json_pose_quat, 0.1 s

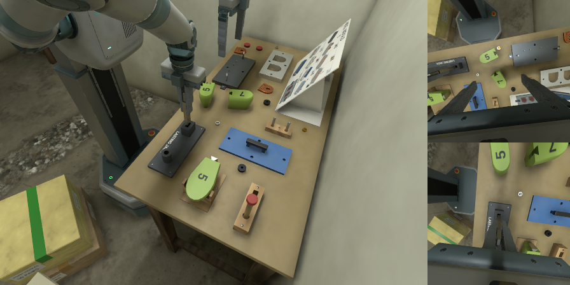R 419 -66 936, 0 0 -100, 100 2 0, 12. L 464 177 1069, 0 0 -100, 1 100 0, 128. Base. Camera 756 -548 1477, -27 57 -78, 89 46 3
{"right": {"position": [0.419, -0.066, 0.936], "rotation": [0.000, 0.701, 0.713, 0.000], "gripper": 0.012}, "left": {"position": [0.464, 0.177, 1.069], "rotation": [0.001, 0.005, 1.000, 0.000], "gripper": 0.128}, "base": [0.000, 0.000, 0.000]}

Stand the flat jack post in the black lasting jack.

{"right": {"position": [0.419, -0.064, 0.931], "rotation": [-0.004, 0.699, 0.715, 0.003], "gripper": 0.000}, "left": {"position": [0.464, 0.176, 1.069]}}
